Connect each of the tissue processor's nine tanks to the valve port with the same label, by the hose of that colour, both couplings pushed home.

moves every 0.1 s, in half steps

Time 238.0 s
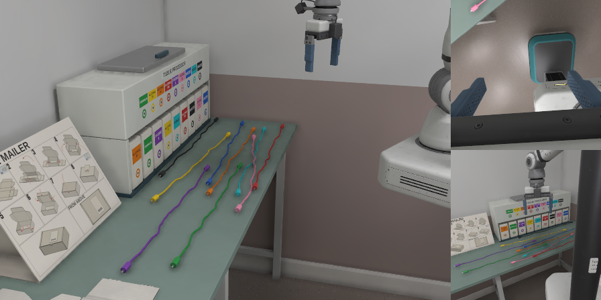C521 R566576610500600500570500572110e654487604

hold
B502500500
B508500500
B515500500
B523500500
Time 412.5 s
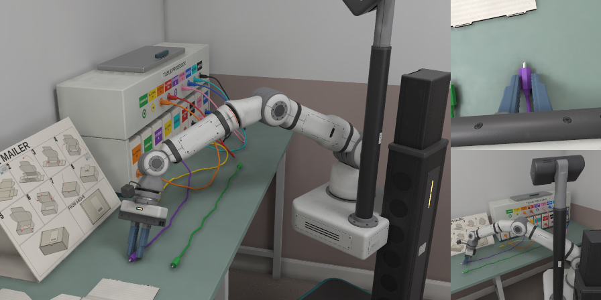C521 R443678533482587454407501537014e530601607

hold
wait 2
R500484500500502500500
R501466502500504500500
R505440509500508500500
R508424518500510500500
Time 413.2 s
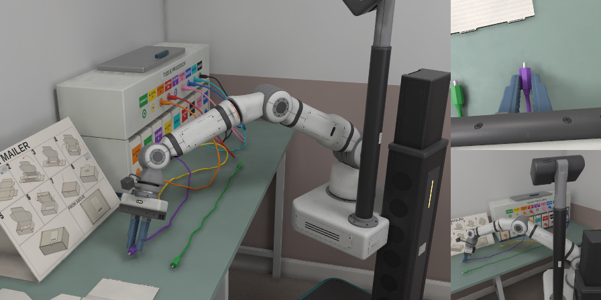C521 R443672534480587454408501540014e532598608

R515410533500514500500
R522406545500518500500
R527404556500520500500
R532408563502520499500
R530412566502520499500
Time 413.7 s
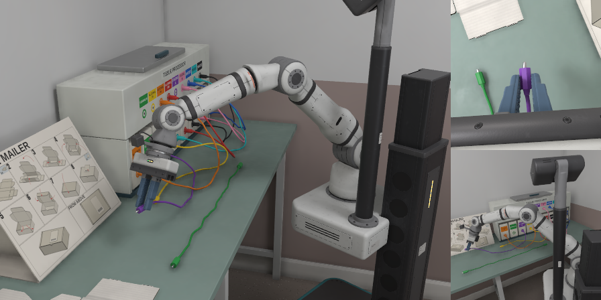C521 R448648545473586457416500554014e543579617

R531414568502520499500
R534416571500520500500
R538420576499518498500
R540426582499518498500
R541436583502520499500
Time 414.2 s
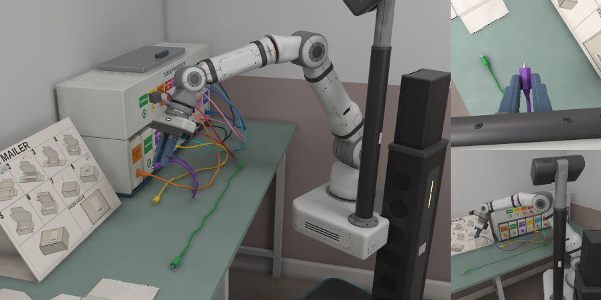C521 R457627564467586462426501567014e559563629

R546444588502520499500
R550452591502520499500
R551464597500520500500
R554474598500520500500
R556484599500520500500
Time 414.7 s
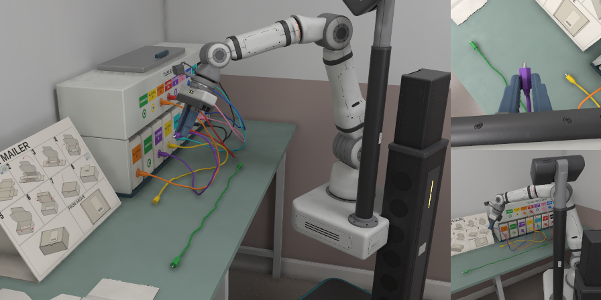C521 R470616588460586469439501580014e579553642

R557490601502518499500
R555494602502518499500
R557496601501520497500
R556496599501520497500
R557496601502520499500
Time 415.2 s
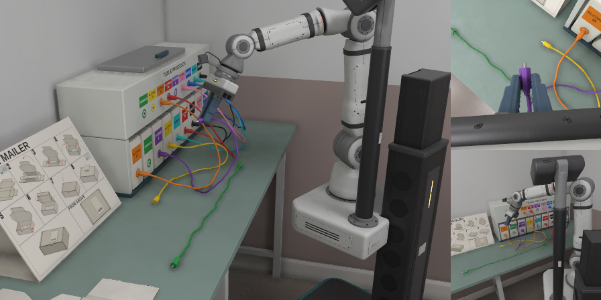C521 R485614614456586476454501589014e600549652

R557496601502520499500
R557496601500520500500
R556494599500520500500
R557494601502520499500
R555496602502520499500
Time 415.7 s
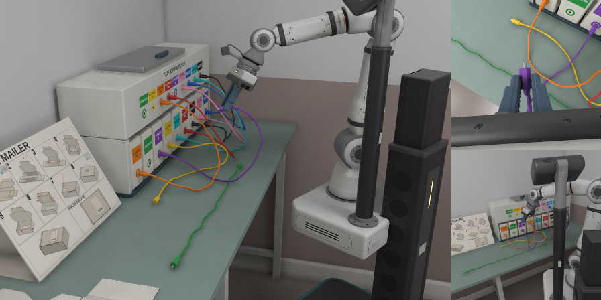C521 R500613640452586484470501595014e621550654

R551496603502520499500
R543496608502520499500
R529498613502520499500
R509502615499522498500
R490504615501522497500
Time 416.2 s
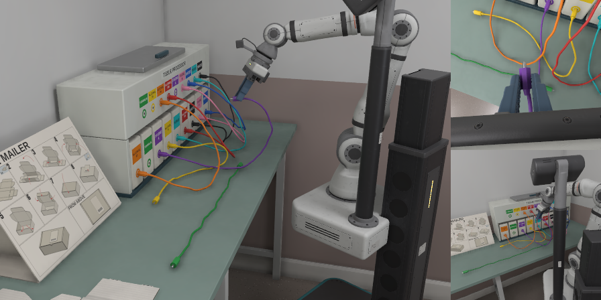C521 R509612665450586492485501599014e628551647

R465506611502520499500
R447508606503520501500
R432510599500520500500
R423512591500520500500
R417514585503520501500
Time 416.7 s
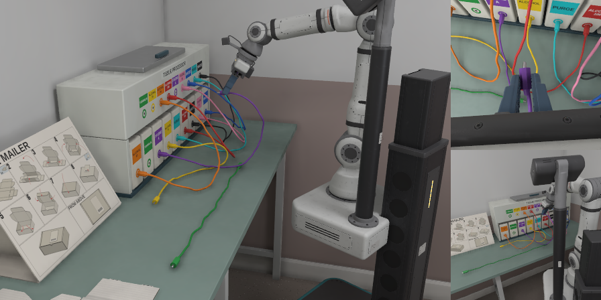C521 R496615694450587501505501600014e608549652

R413514580503520501500
R408514573501520502500
R405516568500520500500
R411518555500518500500
R420516539501516502500
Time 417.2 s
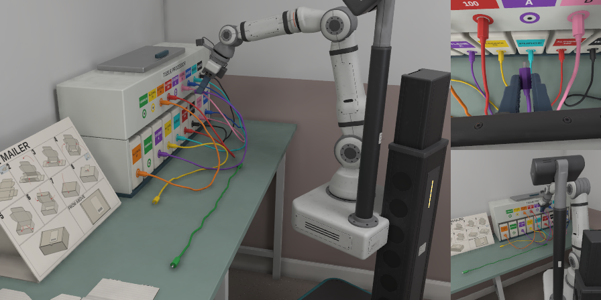C521 R474619712452587510522501598014e585551664

R436512524501510502500
R454508513
R477504506501502502500
R492502503
hold
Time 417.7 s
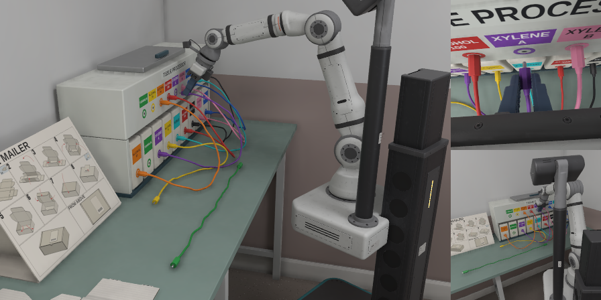C521 R464621715451586513527501596014e576554667

hold
R492500503
R487500504
R483500506
R487500504
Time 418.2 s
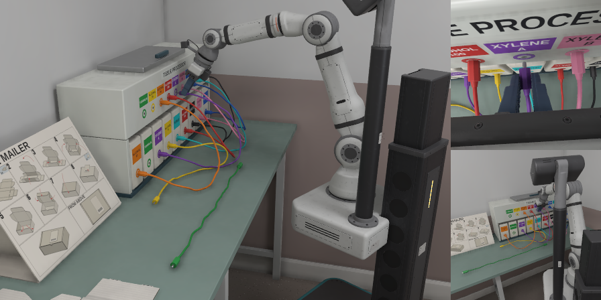C521 R461622716451586513527501596014e574555668

R487498504
R487500504
R485500505
R483500506
R479502505
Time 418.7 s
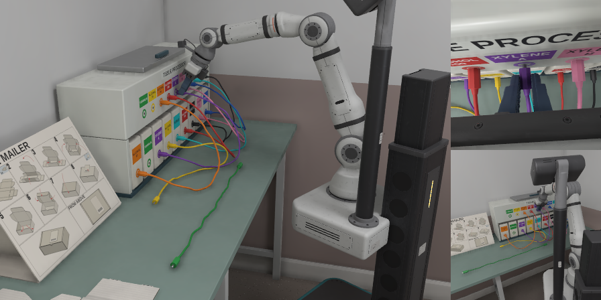C521 R459621717452587513527501596014e571556670

R473502507502500506500
R469502508
R467504509
R471504508
hold
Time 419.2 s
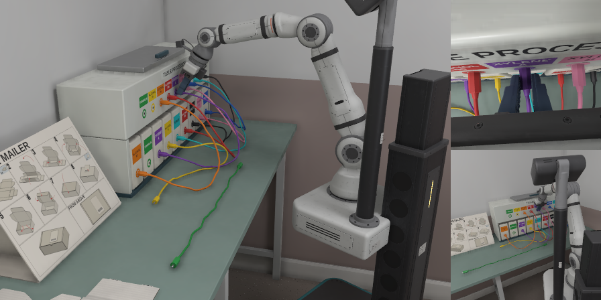C521 R458621717453587512527501596014e568557670

hold
R485502505
R496502501502500506500
R500502500
R502500499
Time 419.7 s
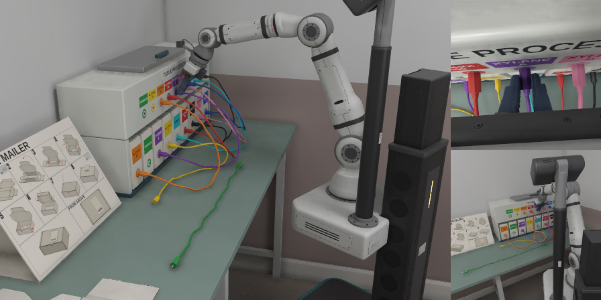C521 R458621717451586513527501596014e570556670

R504500499
hold
hold
R502498499
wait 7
R500500500500500500515
hold
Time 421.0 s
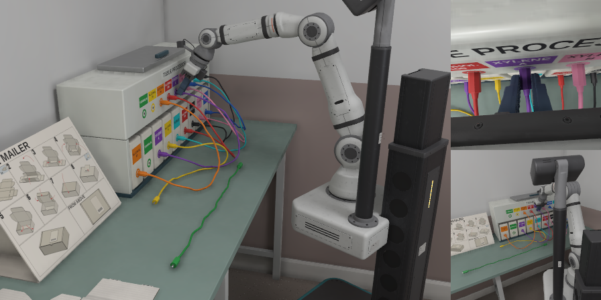C521 R458621717451586513527501596014e571556670

hold
hold
R504496499
R511488496
R521478495500502500500
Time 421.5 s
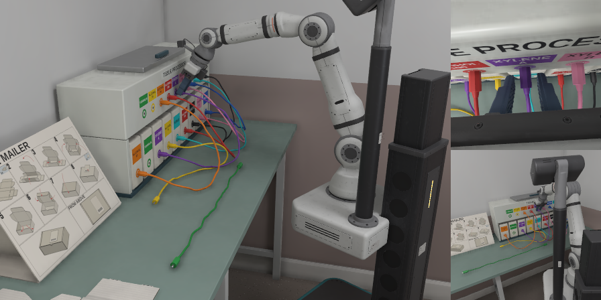C521 R459621717451586513527501596029e571556669

R539468489500508500500
R556462485500516500500
R579468478499528498500
R594478473499540498500
R601494468499546498500
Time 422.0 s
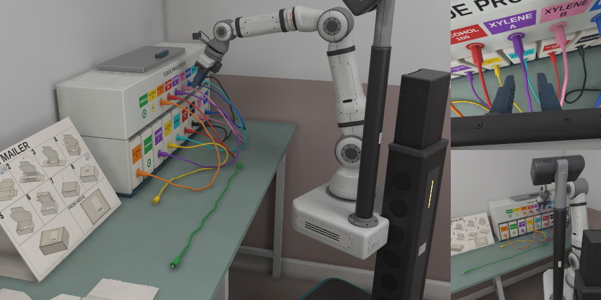C521 R475613712455586522545501589029e587551662

R600508466502546499500
R593528463500546500500
R583544457499546498500
R569562454499546498500
R554576452499546498500
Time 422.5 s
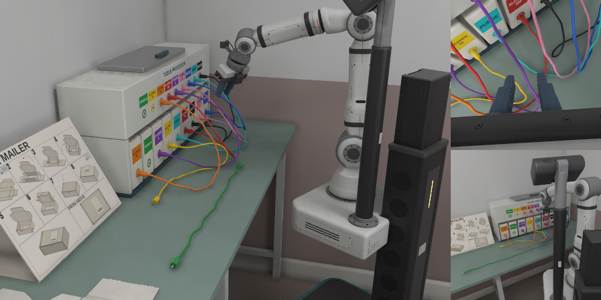C521 R498621702467586539576500565029e604549654

R543584452497546499500
R536586450497548499500
R533588449498548501500
R533590449500546500500
R532590451500546500500
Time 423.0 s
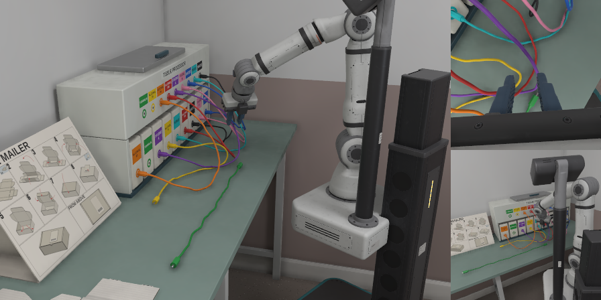C521 R508643689485586548596500529029e599549654

R529590454498546501500
R523588461498542501500
R514580472498534501500
R503564484497524499500
R498544494498514501500
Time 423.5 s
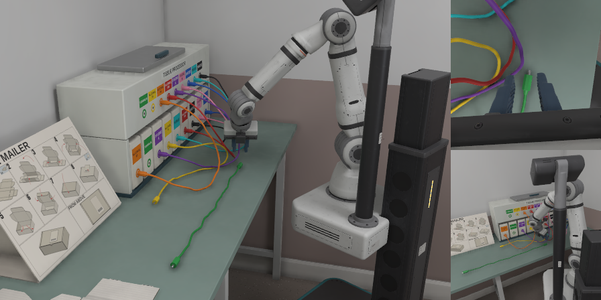C521 R513664680502587550600500497029e582551653

R496522499498506501500
R498508501500502500500
R500500500
hold
hold
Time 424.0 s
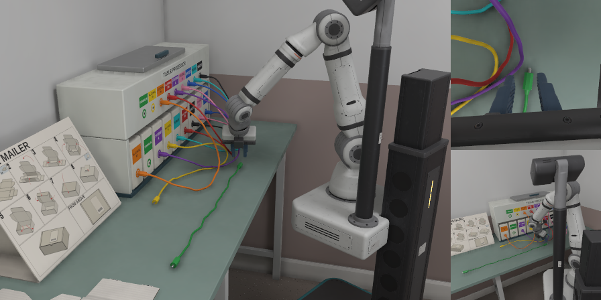C521 R512667680503587550600500494029e579552653

R500500500500502500495
R500506500499508504500
R502514499501514508500
R504518499501520510500
R504520499503522509500
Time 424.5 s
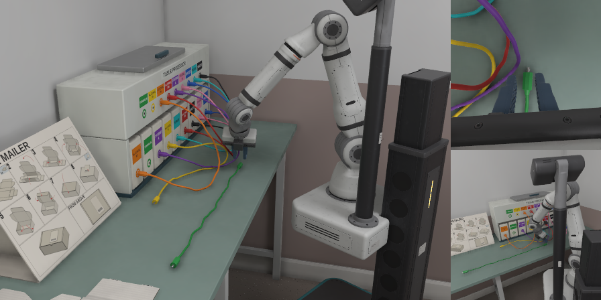C521 R513669680504587550599503487024e577553652

R504520499503520509500
R504522499501518508500
R502524499500512506500
R501526502501506504500
R498524501
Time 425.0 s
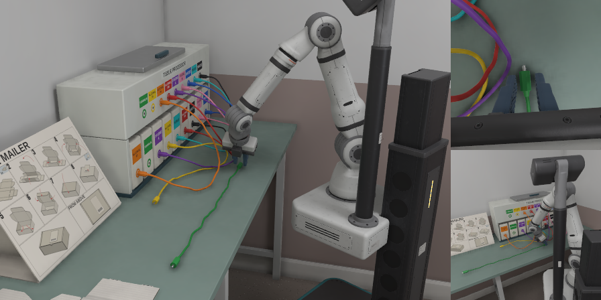C521 R513675680505586550595510472024e572554652

R498518501
hold
hold
R500504500500500500476
hold
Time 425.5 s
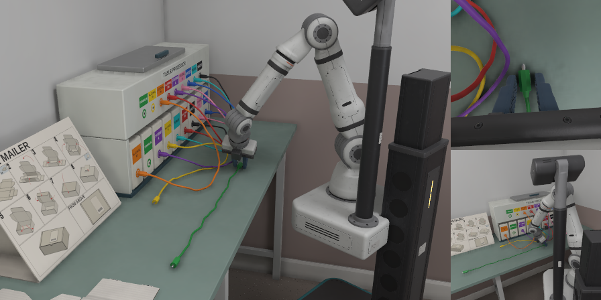C521 R513677680506586551595510472022e570555652

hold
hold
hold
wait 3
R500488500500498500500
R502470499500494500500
